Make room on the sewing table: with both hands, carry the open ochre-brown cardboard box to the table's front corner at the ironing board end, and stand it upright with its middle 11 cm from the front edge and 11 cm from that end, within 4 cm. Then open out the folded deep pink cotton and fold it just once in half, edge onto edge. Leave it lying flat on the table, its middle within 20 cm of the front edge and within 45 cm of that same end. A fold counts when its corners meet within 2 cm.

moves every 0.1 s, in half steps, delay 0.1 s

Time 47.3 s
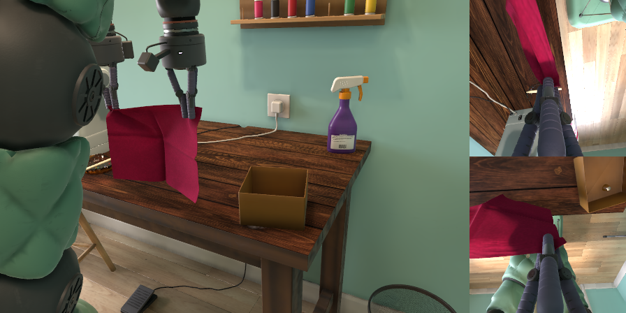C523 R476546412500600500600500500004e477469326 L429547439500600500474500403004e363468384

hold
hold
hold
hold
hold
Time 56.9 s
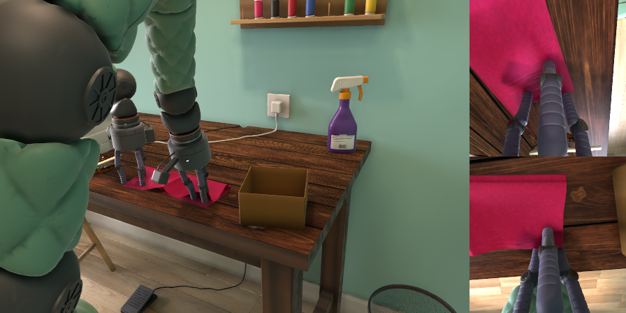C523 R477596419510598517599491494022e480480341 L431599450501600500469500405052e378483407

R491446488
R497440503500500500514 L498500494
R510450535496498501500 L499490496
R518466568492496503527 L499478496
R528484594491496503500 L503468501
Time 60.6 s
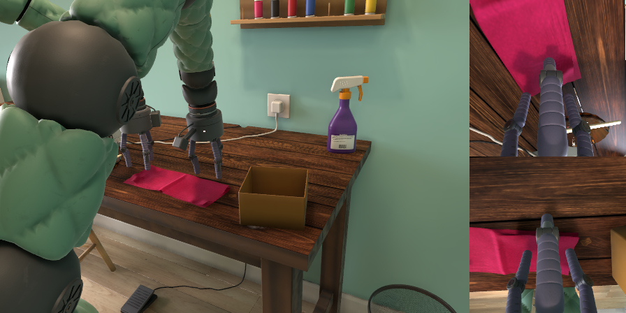C523 R482589440505600508600495500060e480487357 L434589458501600500457501410059e379482407

R476412417491500505513 L463412475500500500507
R475414413489500506500 L461412476
R475420415489500506500 L461418476501500502503
R481436430491500505500 L469434479
R485452446 L477450483
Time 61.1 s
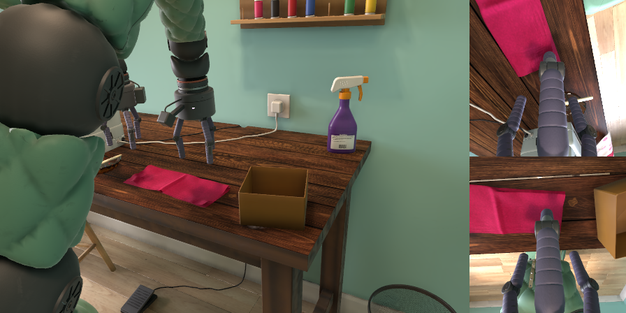C523 R477571423502600503600498500074e478475340 L427572453500600501457501410075e369474396

R492470467494500502500 L487470488498500501500
hold
L497492497
hold
hold
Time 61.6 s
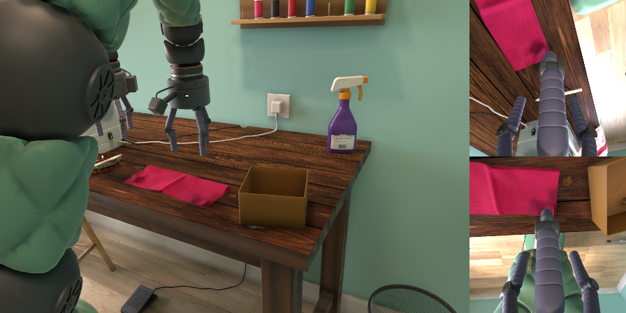C523 R476567418500600500600500500074e478474336 L425567452500600500457500410075e367472394

hold
hold
hold
L502498499
L504498499
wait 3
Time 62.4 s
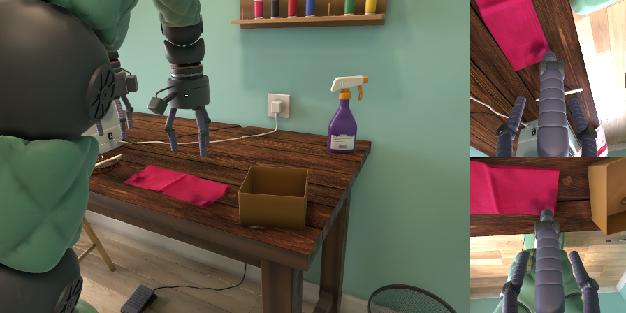C523 R476567418500600500600500500074e478474337 L425567452500600500457500410075e367473394

hold
hold
hold
hold
hold
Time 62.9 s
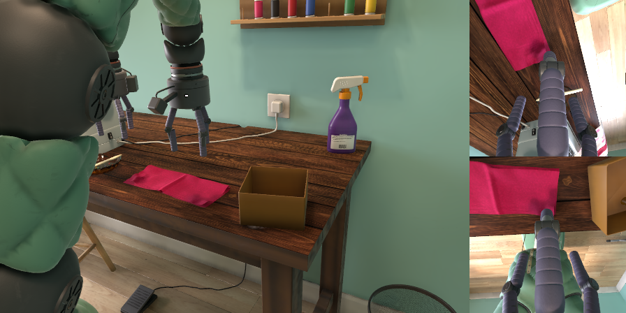C523 R476567418500600500600500500074e478474337 L425567452500600500457500410075e367473394

hold
hold
hold
hold
hold
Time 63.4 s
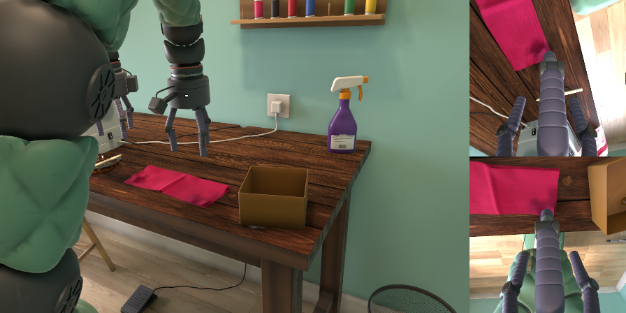C523 R476567418500600500600500500074e478474337 L425567452500600500457500410075e367473395

done
